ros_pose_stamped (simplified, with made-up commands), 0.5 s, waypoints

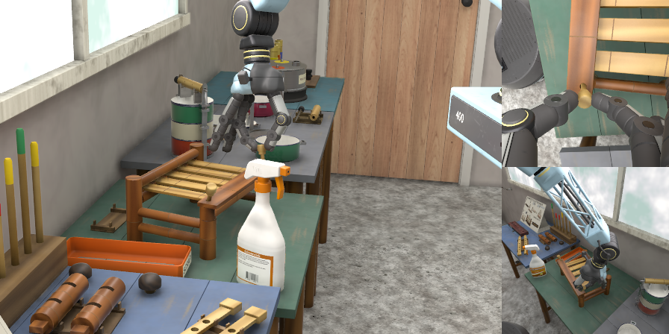R 471 -456 164, -4 32 -95, 86 -47 -19, 13, tips 0 -20 175, 30 104 173, 0 16 178, -30 99 175. Camera 699 1229 654, -12 -94 -31, -99 11 3
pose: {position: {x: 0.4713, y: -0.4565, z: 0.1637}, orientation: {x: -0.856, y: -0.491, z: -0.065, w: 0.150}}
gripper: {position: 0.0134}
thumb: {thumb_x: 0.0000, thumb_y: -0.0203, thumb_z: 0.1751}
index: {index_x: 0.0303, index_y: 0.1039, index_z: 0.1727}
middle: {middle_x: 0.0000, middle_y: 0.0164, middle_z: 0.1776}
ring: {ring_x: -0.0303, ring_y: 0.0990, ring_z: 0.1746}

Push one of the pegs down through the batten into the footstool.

pose: {position: {x: 0.4677, y: -0.4369, z: 0.1706}, orientation: {x: -0.867, y: -0.497, z: 0.004, w: -0.016}}
gripper: {position: 0.0000}
thumb: {thumb_x: 0.0000, thumb_y: 0.0004, thumb_z: 0.1660}
index: {index_x: 0.0303, index_y: 0.0989, index_z: 0.1744}
middle: {middle_x: 0.0000, middle_y: -0.0166, middle_z: 0.1602}
ring: {ring_x: -0.0303, ring_y: 0.0949, ring_z: 0.1764}
